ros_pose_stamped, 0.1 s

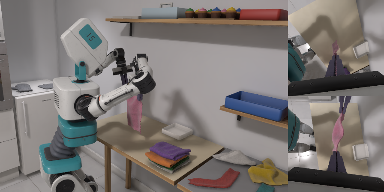R 408 -88 1088, 13 24 -96, 99 0 13, 3. L 409 107 1088, 13 -24 -96, 99 -1 14, 4. Base. Camera -259 -1334 1514, 47 84 -28, 88 -48 4
right_pose: {position: {x: 0.4076, y: -0.0884, z: 1.0883}, orientation: {x: -0.694, y: -0.706, z: -0.133, w: 0.039}}
right_gripper: {position: 0.0027}
left_pose: {position: {x: 0.4085, y: 0.1068, z: 1.0883}, orientation: {x: 0.708, y: 0.692, z: -0.036, w: 0.134}}
left_gripper: {position: 0.0043}
base: {forward: 0.0000, left: 0.0000, turn_left: 0.000}

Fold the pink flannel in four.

right_pose: {position: {x: 0.4075, y: -0.0884, z: 1.0883}, orientation: {x: -0.694, y: -0.706, z: -0.136, w: 0.036}}
right_gripper: {position: 0.0000}
left_pose: {position: {x: 0.4085, y: 0.1077, z: 1.0883}, orientation: {x: 0.705, y: 0.695, z: -0.036, w: 0.134}}
left_gripper: {position: 0.0000}
base: {forward: 0.0000, left: 0.0000, turn_left: 0.113}
